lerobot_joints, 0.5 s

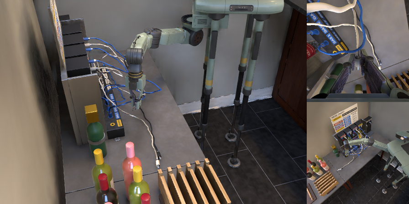R joints -46 108 -89 43 100 -98 10, 477 643 961, 2 11 -99, -99 17 0, 14. Torso joints 579. Base. Camera 244 1830 1924, 10 -78 -62, -99 -10 -3
{"j1.pos": -45.7, "j2.pos": 108.1, "j3.pos": -88.5, "j4.pos": 43.0, "j5.pos": 100.2, "j6.pos": -98.0, "j7.pos": 9.9, "grip.pos": 12, "t1.pos": 579.2, "forward.pos": 0.0, "left.pos": 0.0, "turn_left.pos": 0.0}

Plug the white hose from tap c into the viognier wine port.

{"j1.pos": -32.7, "j2.pos": 117.4, "j3.pos": -80.1, "j4.pos": 62.0, "j5.pos": 100.5, "j6.pos": -100.0, "j7.pos": 28.2, "grip.pos": 0, "t1.pos": 579.0, "forward.pos": 0.0, "left.pos": 0.0, "turn_left.pos": 0.0}
